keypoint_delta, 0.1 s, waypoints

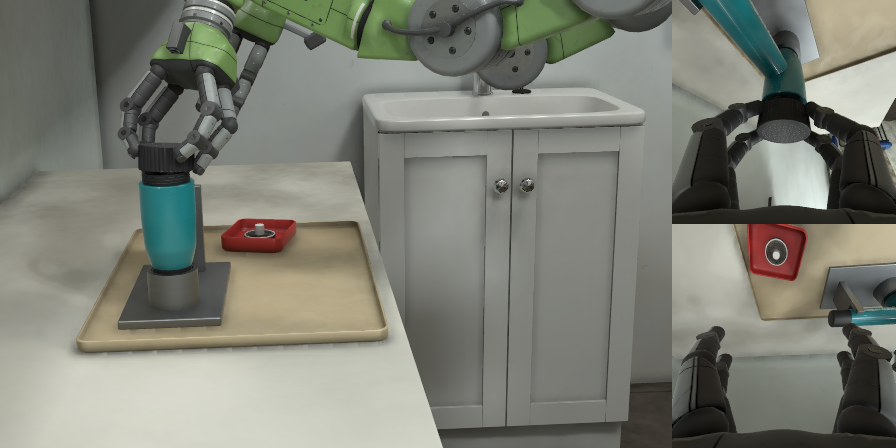R -152 180 1309, -44 90 -1, 2 0 -100, 126, tips 18 -75 147, 18 74 146, -18 74 147, -18 -74 146. L -186 204 1064, -24 82 -51, 90 0 -43, 43, tips 18 29 146, 18 -29 145, -18 -29 146, -18 29 146. Base. Camera 384, -1 26 97, 100 2 0

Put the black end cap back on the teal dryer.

R500500499500499501500500501t500501500i500500500m500500500r500501500 L499501498488501508514501495t499475491i503538484m502538483r502462483 B500500500
